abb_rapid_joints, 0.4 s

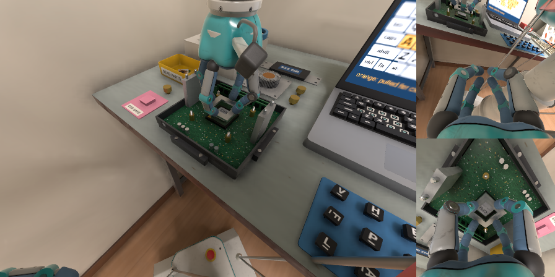R joints 107 40 -119 120 90 -46 65, 346 -136 900, 0 0 -100, 87 49 0, 40, tips 0 -25 122, 28 0 123, 0 28 123, -28 0 123. L joints -16 55 -45 134 -84 23 -102, 169 99 872, 19 -95 -26, -33 -31 89, 13, tips 0 14 123, 13 0 124, 0 -13 124, -13 0 123. Torso joints 476. Base. Head -21 50. Camera 148 -28 1065, 60 -23 -77, -36 -93 0
T_ROB_R: MoveAbsJ [106.9,40.0,-118.7,120.5,90.4,-46.3,65.2], vmax, fine, tool0;
T_ROB_R: g_MoveTo 39.7;
T_ROB_R: Set_thumb [0.0,-25.2,122.3];
T_ROB_R: Set_index [27.7,0.0,122.6];
T_ROB_R: Set_middle [0.0,27.9,123.0];
T_ROB_R: Set_ring [-27.9,0.0,122.8];
T_ROB_L: MoveAbsJ [-16.2,55.2,-44.6,134.0,-83.8,23.3,-101.9], vmax, fine, tool0;
T_ROB_L: g_MoveTo 13.4;
T_ROB_L: Set_thumb [0.0,13.5,123.2];
T_ROB_L: Set_index [13.5,0.0,123.5];
T_ROB_L: Set_middle [0.0,-13.3,123.7];
T_ROB_L: Set_ring [-13.4,0.0,123.2];
Set_torso [476.5];
Set_base [0.0,0.0,0.0];
Set_head [-21.3,50.0];

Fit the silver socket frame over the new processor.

T_ROB_R: MoveAbsJ [105.3,38.9,-119.3,119.5,88.6,-45.6,66.1], vmax, fine, tool0;
T_ROB_R: g_MoveTo 25.1;
T_ROB_R: Set_thumb [0.0,-10.2,115.3];
T_ROB_R: Set_index [4.7,0.0,112.5];
T_ROB_R: Set_middle [0.0,3.9,112.0];
T_ROB_R: Set_ring [-3.9,0.0,111.8];
T_ROB_L: MoveAbsJ [-16.2,55.2,-44.5,133.9,-83.8,23.3,-102.0], vmax, fine, tool0;
T_ROB_L: g_MoveTo 13.2;
T_ROB_L: Set_thumb [0.0,13.6,123.2];
T_ROB_L: Set_index [13.6,0.0,123.5];
T_ROB_L: Set_middle [0.0,-13.4,123.7];
T_ROB_L: Set_ring [-13.5,0.0,123.2];
